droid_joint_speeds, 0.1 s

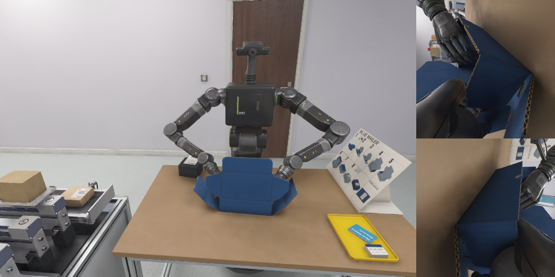R joints 35 48 -70 105 14 -19 -28, 475 -113 38, 82 1 -58, -2 100 0, 47, tips 15 16 124, 21 77 125, 4 78 125, -12 78 122, -27 81 109. L joints 54 48 -87 102 30 -18 -25, 493 111 47, 73 -2 -69, 2 100 -1, 0, tips 9 -39 123, 17 -51 125, 3 -50 125, -13 -49 122, -28 -49 109. Torso joints 350. Base. Camera 1407 0 727, -91 -17 -37, -17 98 -3

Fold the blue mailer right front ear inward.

[0.24, -0.12, -0.17, -0.29, 0.17, 0.13, -0.05, 0.51, 0.000, 0.000, 0.000, 0.000, 0.000, 0.000, 0.000, 0.000, 0.000, 0.000, 0.000, 0.000, 0.000, 0.000, 0.000, 0.00, 0.00, 0.00, 0.00, 0.00, 0.00, 0.00, 1.00, 0.000, 0.000, 0.000, 0.002, 0.017, -0.013, 0.000, 0.000, 0.000, 0.000, 0.000, 0.000, 0.000, 0.000, 0.000, 0.000, 0.000, 0.000, 0.00]
